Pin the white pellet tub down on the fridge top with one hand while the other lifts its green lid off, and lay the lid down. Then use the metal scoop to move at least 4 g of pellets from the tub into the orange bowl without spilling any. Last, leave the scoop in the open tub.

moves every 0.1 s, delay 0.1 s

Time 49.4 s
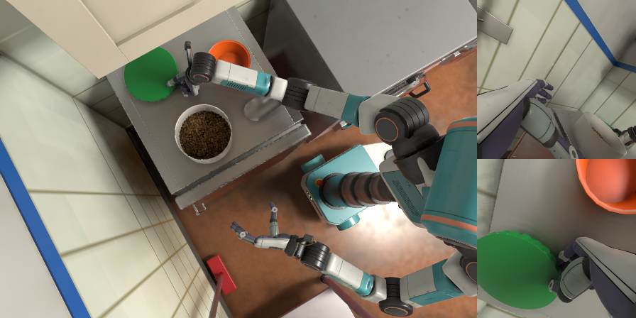C584 R442796353411544488543589515012t513530621i522560622m507554625r492528565l483531556e550770335 L511766239452527584588512546093t520520618i524383611m505393622r487395620l472398598e624783174

hold
L499500500
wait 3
R500502499500501491500t505515496i500493498m498487493r500500499
R501502498501501486500t499500500i500501500m499500500r500500501l500500501
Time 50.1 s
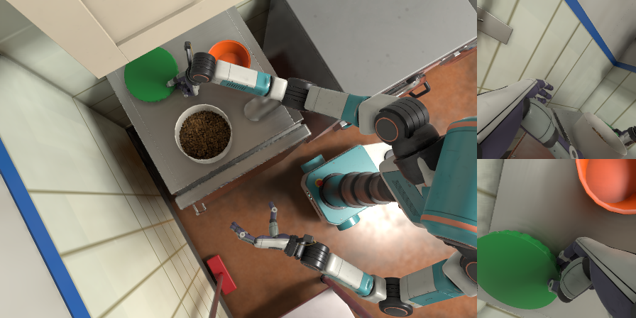C584 R442797352413547488546588515013t513529621i523561622m508555625r492528565l483531556e548769334 L511766239452527584588512546093t520520618i524383611m505393622r487395620l472398598e624783174

R502501497502501484500t499500500m499500500r499500500l500500499
R503500497501500484500t499501499m499500499r500500499l500500499
R503497498501500486500i500499500r500500499l501500500
R504497498501501488500t500501500m500499499l500500501
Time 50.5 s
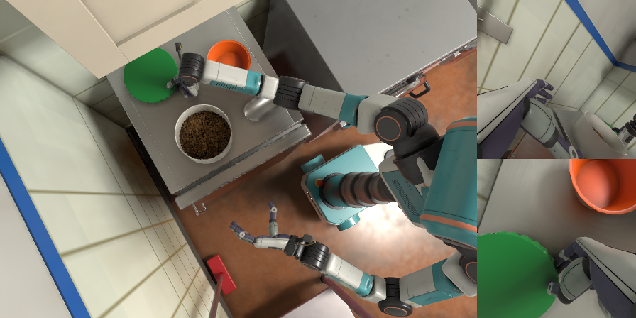C584 R444798351425565489563576516021t513525621i523564623m507558625r492528565l483531555e541762333 L510766239452527584588512546093t520520618i524383611m505393622r487395620l472398598e624783174

R504497498501501489500t500498500i500503500m500502499r500500501
R505497498501500490500t501495500i500509499m499508497r500501506l500499505
R505497498501500490500t502491500i500514499m500516497l500500507
R504498498501501491500t502493500i500512499m499514498r500500506l500500508
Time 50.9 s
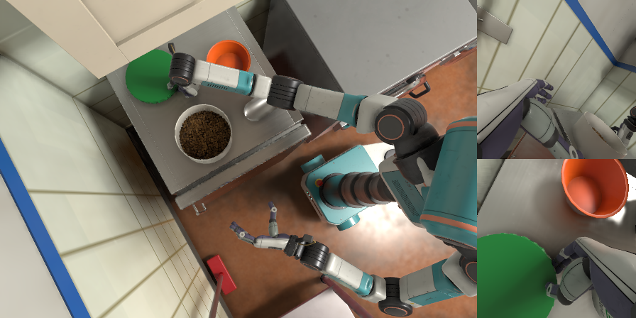C584 R446797351436576491574565516035t514520622i523573623m507567623r492529570l483530560e535756332 L511766239452527584588512546093t520520618i524383611m505393622r487395620l472398598e624783174

R503498499t501498500i501504500m500508500r500500505l499502508
Rt500502500r499501503
Rt500503501i501501501m500500501r499501502l500501505
Rt500503500r500501502l500501502
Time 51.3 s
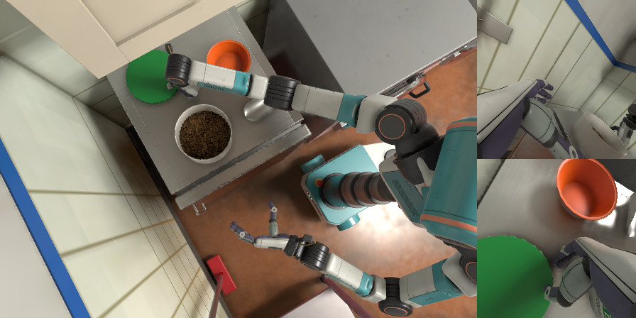C584 R447797351439579492577562516042t515519622i524576623m507575623r491530575l482531568e534754331 L511766239452527584588512546093t520520618i524383611m505393622r487395620l472398598e624783174

Rt500502500r500501502l500501502
Ri500501500l500501502
Rr500501501 L500499500
R500497500e499496499 L500496500e502500506
R499491499l500500501e499490497 L500490500e503497511
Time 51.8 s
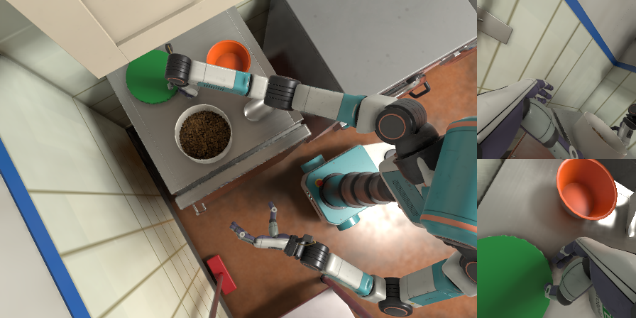C584 R447796350439579492577561516040t515521622i524577623m507574623r492531578l482532570e534754331 L510766239453527584588512546093t520520618i524383611m505393622r487395620l472398598e624783175

R500483500i500499500e498484494 L501484501500500501500e504491512
R501478500i500498500e498480493 L501479501e504486512
R501475500i500497500e498477494 L500474500e502483511
R500473500e498476495 L500473500e501482510
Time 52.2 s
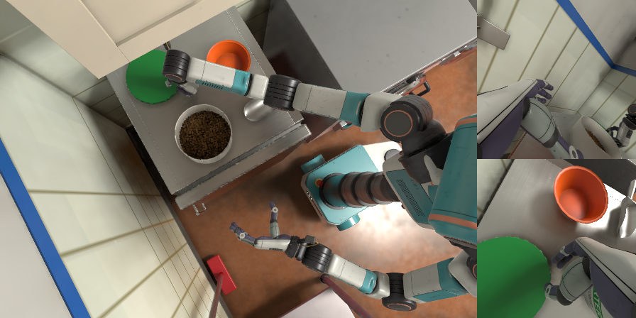C584 R447787350439579492577562516039t515521622i524575623m507574623r492531578l482532570e533745328 L510757239452526584588513546093t520520618i524383611m505393622r487395620l472398598e625777180

R500475500e498477495 L500476500e501482508
R501478499e499478496 L501479500e502482507
R501480500e499478497 L501479500e502482506
R500479501e499478497 L500479500e501481506
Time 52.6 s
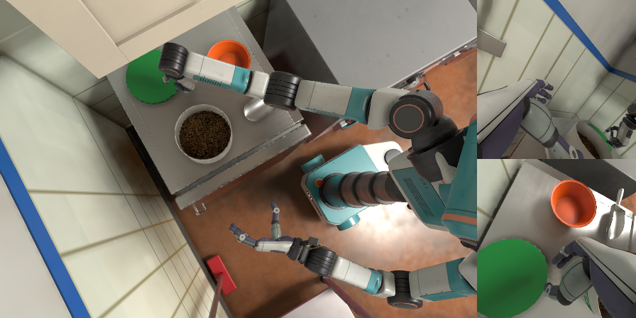C584 R447777350439579492577562516039t515521622i524574623m507574623r492531578l482532570e533735327 L510747239452526584588513546093t520520618i524383611m505393622r487395620l472398598e626769183

R500479500e499478497 L500480500e501482506
R500479499e499478497 L501480500e502482506
R501480500e499478497 L501480500e502481506
R501480500e499478496 L500479500e501480506
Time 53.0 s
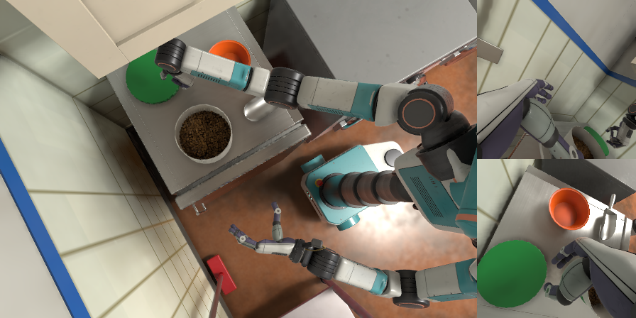C584 R447768350439579492577562516039t515521622i524574623m507574623r492531578l482532570e533726325 L510738239452526584588512546093t520520618i524383611m505393622r487395620l472398598e627761185

R500479500e499477496 L500478500e501480506
R500478500e498477496 L500478500e501481507
R501479500e499478496 L501479500e501482507
R501483500e499479496 L501483500e503482507
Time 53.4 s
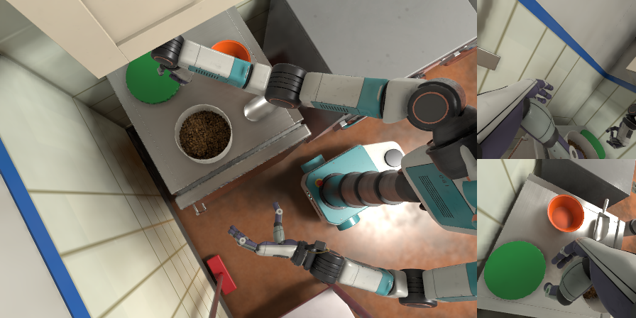C584 R447759350439579492577562516039t515521622i524574623m507574623r492531578l482532570e532716324 L510729239452526584588513546093t520520618i524383611m505393622r487395620l472398598e627752188

R500488500e499482496 L500488500e503486507
Re499491496 L500495500e502494507
hold
hold
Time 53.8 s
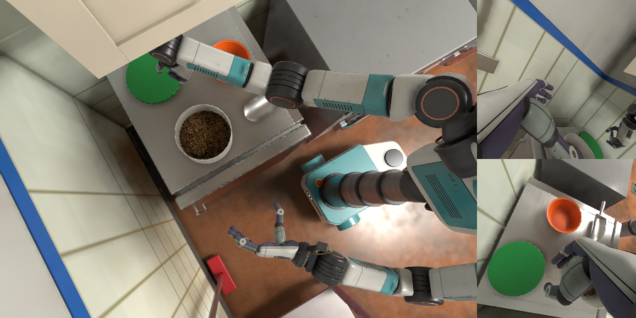C584 R447757350439579492577562516039t515521622i524574623m507574623r492531578l482532570e532712322 L510726239452526584588512546093t520520618i524383611m505393622r487395620l472398598e628749191

hold
hold
R502499496503494499500
R504501492506488498500
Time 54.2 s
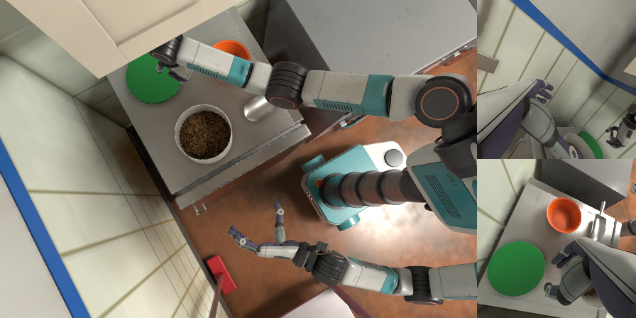C584 R447756350439579491577561520039t515521622i524574623m507574623r492531578l482532570e532712322 L510726239452526584588513546093t520520618i524383611m505393622r487395620l472398598e628749191

R505502490507485498500
R505502490508484498500
R504502489509483498500
R504503489509483498500
